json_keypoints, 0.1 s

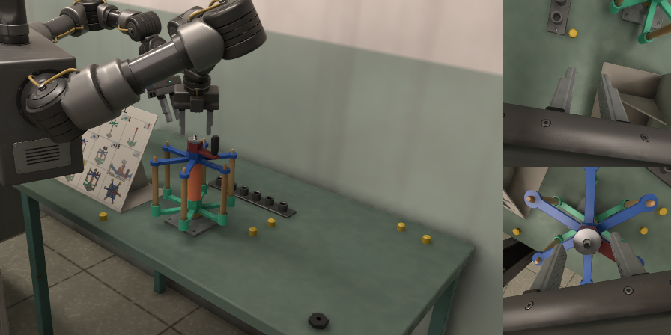R 445 -132 281, 10 18 -98, 89 -46 0, 56. L 512 131 227, 13 -39 -91, -95 -30 0, 29. Base. Camera -204 -1303 766, 53 75 -40, 83 -56 6
{"right": {"points": [433.5, -153.6, 398.7, 411.3, -114.0, 281.3, 478.6, -149.2, 281.3]}, "left": {"points": [496.5, 176.9, 336.7, 488.4, 123.2, 226.9, 534.6, 137.9, 227.0]}, "base": [0.0, 0.0, 0.000]}

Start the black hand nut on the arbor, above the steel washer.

{"right": {"points": [431.6, -190.2, 426.8, 410.3, -151.0, 309.1, 475.9, -189.1, 309.0]}, "left": {"points": [495.6, 176.9, 337.0, 487.6, 123.2, 227.2, 533.9, 137.9, 227.4]}, "base": [0.1, 0.0, 0.000]}
